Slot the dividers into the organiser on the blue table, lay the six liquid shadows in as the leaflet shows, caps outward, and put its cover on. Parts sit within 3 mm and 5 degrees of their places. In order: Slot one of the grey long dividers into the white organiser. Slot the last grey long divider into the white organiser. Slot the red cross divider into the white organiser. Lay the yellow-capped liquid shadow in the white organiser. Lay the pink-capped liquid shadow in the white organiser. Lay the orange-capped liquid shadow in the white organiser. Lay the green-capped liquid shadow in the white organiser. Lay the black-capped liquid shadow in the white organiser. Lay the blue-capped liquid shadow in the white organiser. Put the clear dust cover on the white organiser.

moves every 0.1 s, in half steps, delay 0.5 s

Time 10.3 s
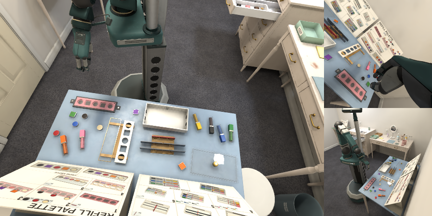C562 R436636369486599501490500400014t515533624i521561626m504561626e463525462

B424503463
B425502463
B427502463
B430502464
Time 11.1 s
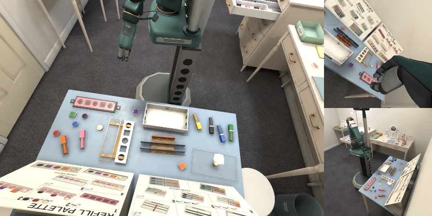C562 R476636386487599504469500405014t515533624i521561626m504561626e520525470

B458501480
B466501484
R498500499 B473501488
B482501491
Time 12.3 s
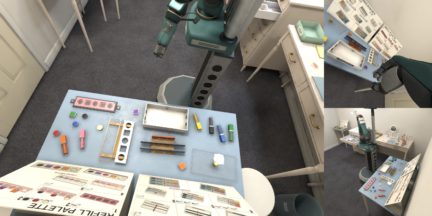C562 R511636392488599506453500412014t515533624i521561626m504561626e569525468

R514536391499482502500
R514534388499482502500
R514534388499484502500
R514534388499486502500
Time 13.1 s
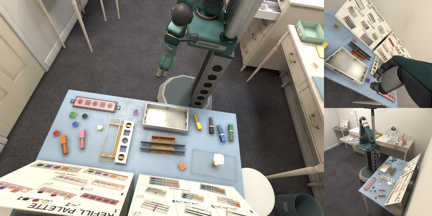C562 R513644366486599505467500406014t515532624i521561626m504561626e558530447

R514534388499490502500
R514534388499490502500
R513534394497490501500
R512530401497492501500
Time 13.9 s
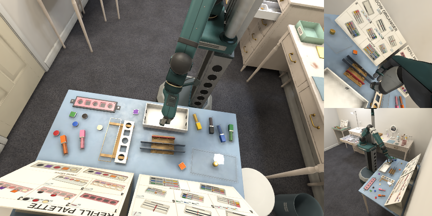C562 R516657324485599504483501401014t515533624i521561626m504561626e551553414

R502504483
R501502494500498500500
hold
hold
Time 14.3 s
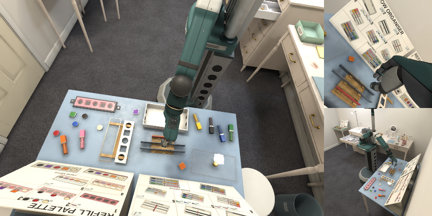C562 R518664303484599503489501401014t515533624i521561626m504561626e550567404

hold
hold
hold
R499524502
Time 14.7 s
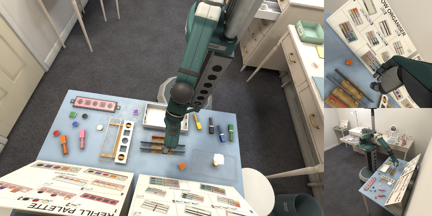C562 R519665299484599502490500401014t515532624i521561626m504561626e550572401

R501550503499498502500
R501578503
R502588501499498502500
R502586501499498502500
R502574501
R502558501
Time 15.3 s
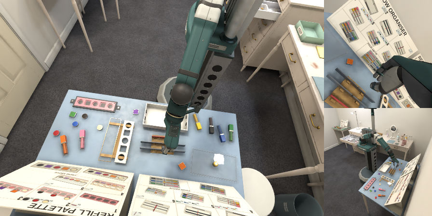C562 R519668299484599502490500400014t515532624i521561626m504561626e550573401

R501542503
R500522500
hold
hold
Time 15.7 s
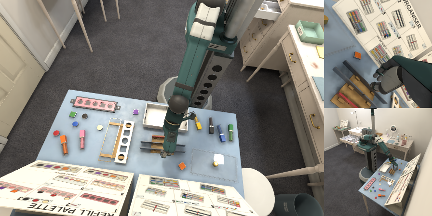C562 R519685299482598502492500400014t515532624i521561626m504561626e549582397

hold
Rt500505500i500494500m500494500
hold
Ri500494500m500494500
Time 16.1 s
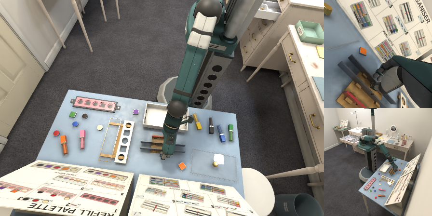C562 R519693299482598501492500400014t515532624i521561626m504561626e549588395

Rt500504500i500493500m500494500
Rt500504500m500495500
Rt500501500i500497499m500499499
Rt500506498i499496498m500498498
Rt501512496i499493497m500497498
Rt501515494i499491496m500496498
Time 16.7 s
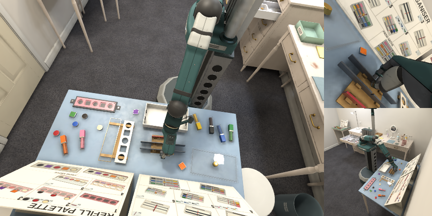C562 R519693299482598501492500400005t515536624i521556626m504556626e549588395

hold
Ri499490496m501494498
hold
hold
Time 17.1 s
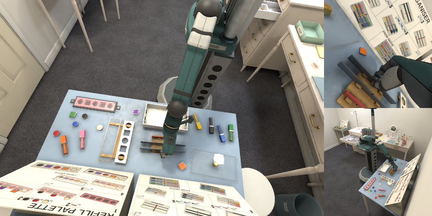C562 R519693299482598501492500400000t515537625i521552626m504553625e549588395

R499480502
R499460502
R500448500
R500452500
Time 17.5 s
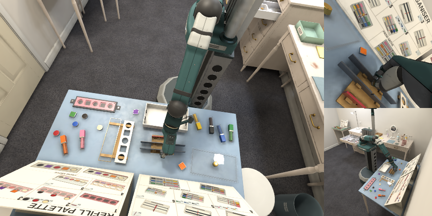C562 R519693299482598501492500400000t515539624i521552625m504553625e549588395

R500462500
R500472500
R500484500
hold
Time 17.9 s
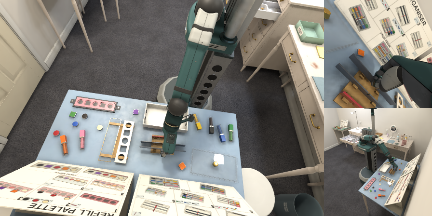C562 R519688299482598501492500400000t515539624i520551625m505552626e549585396

hold
R504498529499498502500
R506498559496498503500
R508496587495498506500
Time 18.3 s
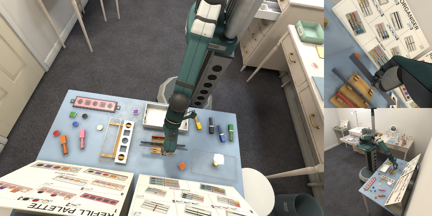C562 R519681299482598501492500400000t515539624i520551625m505552626e549580398

R510496601495498506500
R511496604495498506500
R511498599495498506500
R509500585495500506500
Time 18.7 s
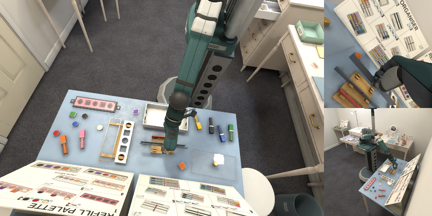C562 R519680302481598501493499400000t515539624i520551625m505552626e550578398

R505502570496500504500
R503504548
R501506530
R500506513
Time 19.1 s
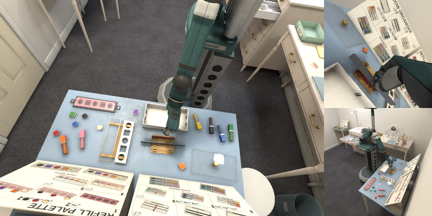C562 R522680322477597496494494400000t515539624i520551625m505552626e550564406

hold
hold
hold
hold
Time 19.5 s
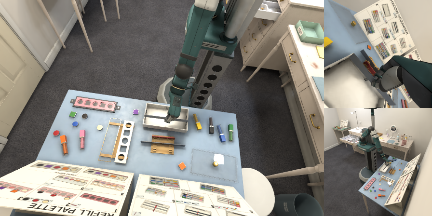C562 R523680334474596493494491401000t515539624i520551625m505552626e551557411

Rt502515495i500491497m500495497
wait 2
R499508497497500501500
R499516497
R499516497498502499500
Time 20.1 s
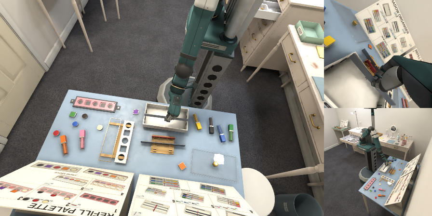C562 R523681335474596493494491401000t515539624i520551625m505552626e551556411

R500512500
R499510502
R502510501
R504506500
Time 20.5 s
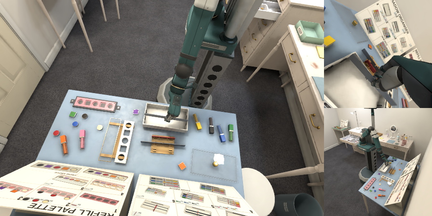C562 R523681335474596493494491401000t516539624i521552626m504552625e551557411

R507502499500498500500
R505500498
R503500499
R501504503499502497500
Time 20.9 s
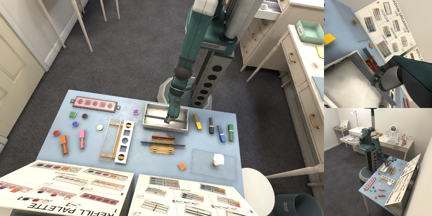C562 R523684335474596492493490401000t516539624i521552626m504552625e550559409

R501504507498506495500
R500506509499508493500
R499506506501506494500
hold
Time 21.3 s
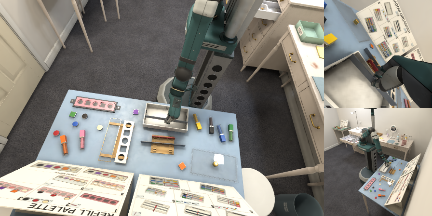C562 R523685335474596492494490401000t515539624i521552626m504552625e550560409

hold
hold
hold
hold
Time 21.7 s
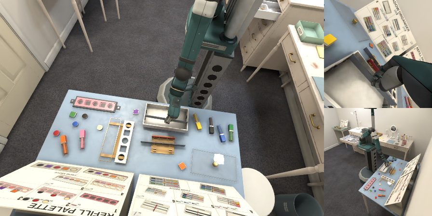C562 R523685335476597492491489401000t515539624i521552626m504552625e550560409

hold
hold
R500504500499498502500
R500508500501496503500
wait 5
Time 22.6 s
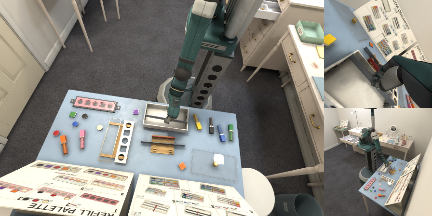C562 R523686336477597493490490401000t515539624i521552626m504552625e550560409

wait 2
R500506500
R500512500
R499514502
R501514503
R501512503499500502500
R500512500
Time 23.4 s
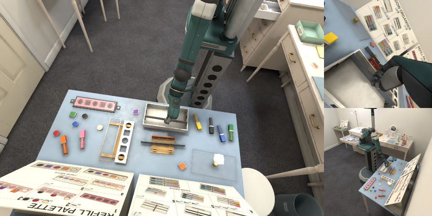C562 R523687336477597493491491401000t515539624i521552626m504552625e549561408

R500514500
R500514500t502511496i499493497m500497498
Rt501504499i500498499m500499499
Rt500499500i500501500m500501500
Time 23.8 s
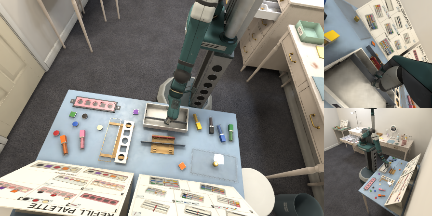C562 R523690336477597493491491401000t515539624i521552626m504552625e549563407

Rt500497500i500503500m500503500
Rt500495500i500505500m500505500
Rt500493500i500509500m500507500
Rt500497500i500506500m500505500
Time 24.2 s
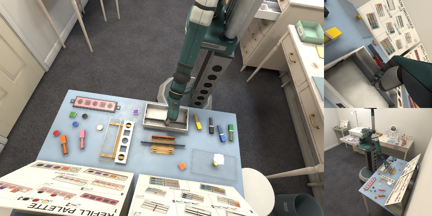C562 R523693336476597493491490401000t515539624i521552626m504552625e549565406

hold
Rt500501500
Rt500501500
hold
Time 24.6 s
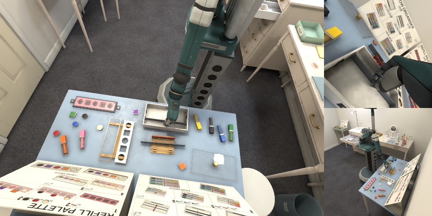C562 R523693336476597493491490401003t515536624i521554626m504555625e548565406

hold
R500500500500500500500
R500484500
R499458497
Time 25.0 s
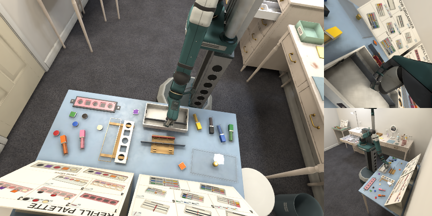C562 R523693336476597493491490401013t515533624i522561626m504560625e548565406

R497438479501500498500t500499500m500501500
R493438447504500496500
R488450418507500495500
R485464401510500494500
R485474405510500494500
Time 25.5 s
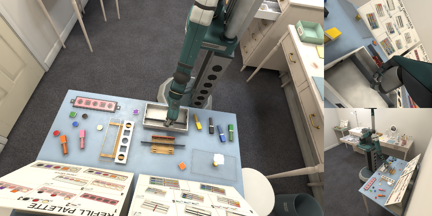C562 R523691336476597492491490401012t515533624i522561626m504560625e549564406

R489480419507500495500
R493486438504500497500
R496490455503500499500
R497494474501500498500
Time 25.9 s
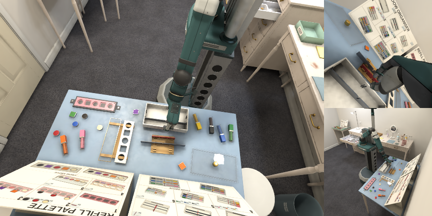C562 R521680324479598496491494401014t515532624i522561626m504561625e550560408

R499496488
hold
hold
hold
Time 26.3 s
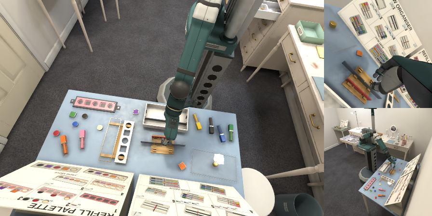C562 R519676309482598501491500400014t515532624i522561626m504561625e550568403

hold
R502524501500498500500
R504550502501498503500
R504568502
R502566501499498502500
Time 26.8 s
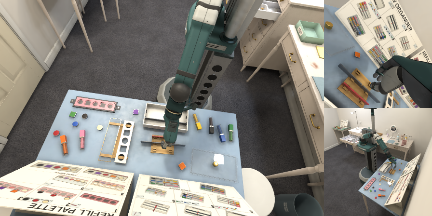C562 R519675306483598502490500400014t515532624i522561626m504561625e550571402

R502556501
R502542501
R502524501
R499508502
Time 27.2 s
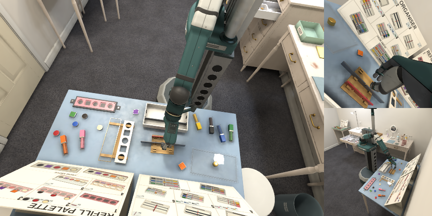C562 R519682306482598502492500400014t515532624i522561626m504561625e549574400

hold
hold
Rt500505500i500494500m500495500
hold
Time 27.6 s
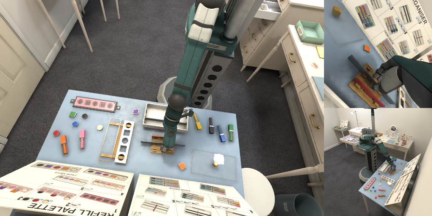C562 R519693306481598502492500400014t515532624i522561626m504561625e549581397

Rt500505500i500493499m500495500
Rt500505500i500494499m500495500
Rt500504500m500495500
Rt500502499i499499499m500500499
Rt501507497i499496498m500499498
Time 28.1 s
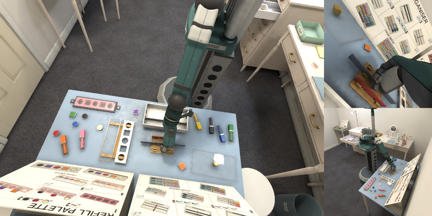C562 R519693307481598501492500400012t515533624i522560626m504560625e548582397

Rt501513495i499493497m500498498
Rt501513495i499491496m500496498
hold
hold
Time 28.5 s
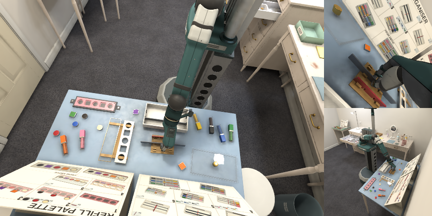C562 R519693307481598501492500400001t515538625i522553626m504554626e548582397

R500480500
R500458500
R502448501
R502452501
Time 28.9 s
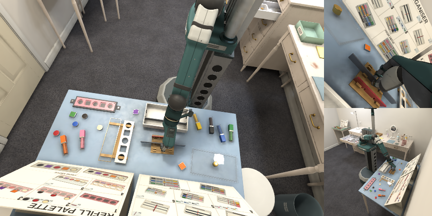C562 R519693307481598501492500400000t515540624i521553625m504554625e548582397

R500462500
R500472500
R499484502
hold
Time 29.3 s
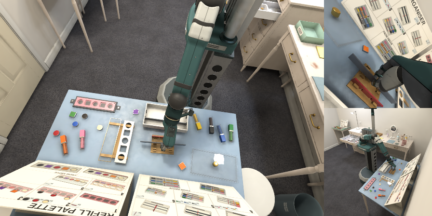C562 R519689306481598501492500400000t515540624i521553625m504554624e549579398

hold
R500500500
hold
hold
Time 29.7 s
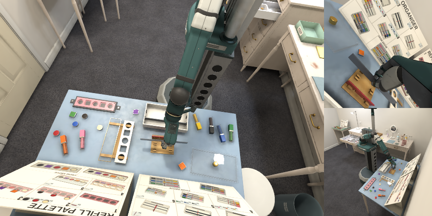C562 R519682306481598501492500400000t515540624i521553625m504554624e549574400

R504500529499500502500
R506498559496500503500
R509496589494502504500
R511496604494502504500
R512498609494502504500
R510498606494502504500
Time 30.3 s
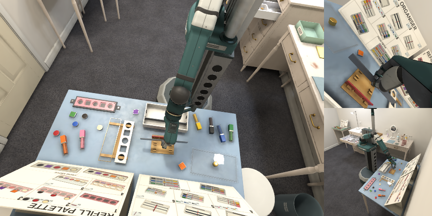C562 R519680307481598501492500400000t515540624i521553625m504554624e550573401

R508500591496502504500
R506502572496502503500
R504506549
R501506530
